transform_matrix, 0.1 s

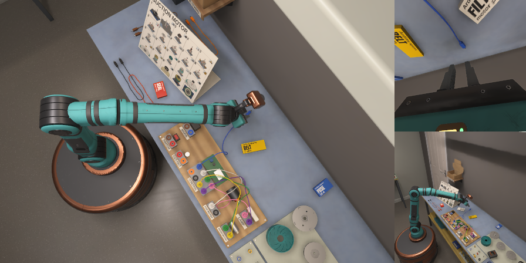R 593 -578 108, 53 -32 -79, 51 86 0, 24. Base. Camera 184 -614 1268, 19 14 -97, 57 -82 -1
matrix: -0.677 0.509 0.531 0.593 0.399 0.860 -0.317 -0.578 -0.618 -0.003 -0.786 0.108; gripper: 0.024
base: 0.000 0.000 0.000

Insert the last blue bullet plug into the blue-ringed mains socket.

matrix: -0.650 0.294 0.701 0.620 0.203 0.956 -0.213 -0.585 -0.732 0.003 -0.681 0.095
